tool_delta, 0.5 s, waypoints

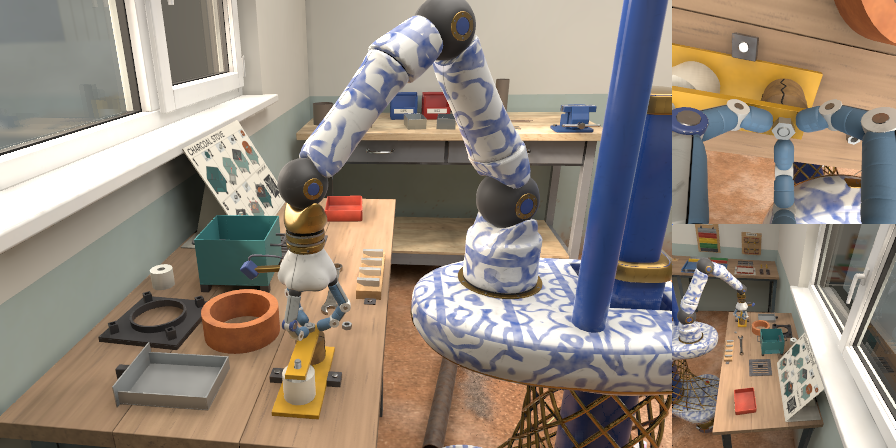R -54 460 717, 0 100 0, 45 0 89, 23, tips 0 -19 132, 17 10 132, -17 10 132. Base. Camera 523, -1 36 93, 100 2 0

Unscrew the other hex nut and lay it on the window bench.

R500500501500500509489t500506500i495496500m505497500 B500500500
